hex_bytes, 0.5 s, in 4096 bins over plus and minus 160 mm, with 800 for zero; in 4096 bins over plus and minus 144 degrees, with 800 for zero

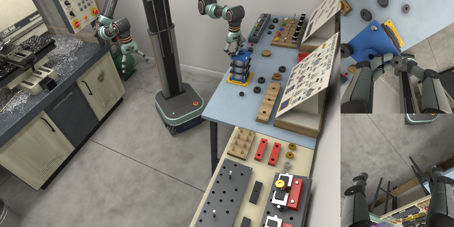R -315 769 1083, 7 99 -10, 91 -2 42, 126, tips 0 -75 146, 12 74 147, -12 74 147. L 243 819 1154, 0 100 1, -90 0 -43, 18, tips 0 18 144, 12 -17 146, -12 -17 146. Base. Camera 1866, -11 74 66, 99 15 0

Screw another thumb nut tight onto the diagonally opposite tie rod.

8008008008008008000008008008008008008008008008007E67FC802800803B57FAA80081B8138007E680D8007F2808800800800
